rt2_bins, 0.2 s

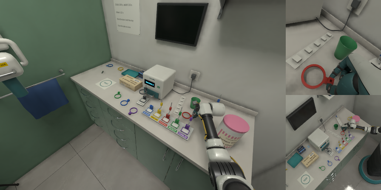R 604 -383 36, 8 23 -97, 94 -35 -1, 4, tips 15 32 124, 16 58 125, 6 44 69, -10 40 61, -21 39 55. Base. Camera 77 -7 669, 77 -2 -64, -3 -100 0

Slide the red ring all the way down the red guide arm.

0 129 128 129 128 128 128 255 128 128 128 128 128 128 128 128 126 128 129 127 128 128 127 128 128 128
